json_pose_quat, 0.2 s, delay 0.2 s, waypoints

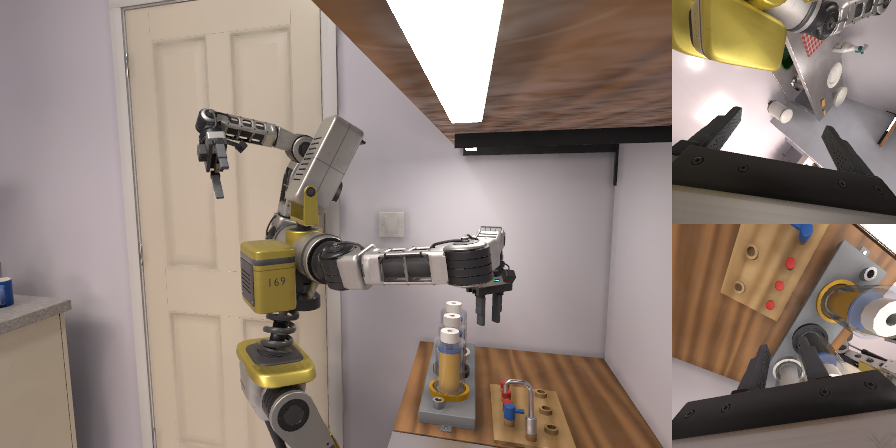R 425 -299 194, 0 0 -100, -100 0 0, 40. L -171 34 558, 2 -64 -76, -1 -77 64, 110. Base. Camera -388 -1147 586, 41 90 -12, 91 -42 -2
{"right": {"position": [0.425, -0.299, 0.194], "rotation": [0.001, 0.707, -0.707, -0.002], "gripper": 0.040}, "left": {"position": [-0.171, 0.034, 0.558], "rotation": [0.343, 0.939, -0.003, 0.012], "gripper": 0.110}, "base": [0.000, 0.000, 0.000]}

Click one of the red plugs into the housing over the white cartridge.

{"right": {"position": [0.449, -0.333, 0.110], "rotation": [-0.001, 0.696, -0.718, 0.003]}, "left": {"position": [-0.171, 0.034, 0.559], "rotation": [0.344, 0.939, -0.002, 0.009]}}
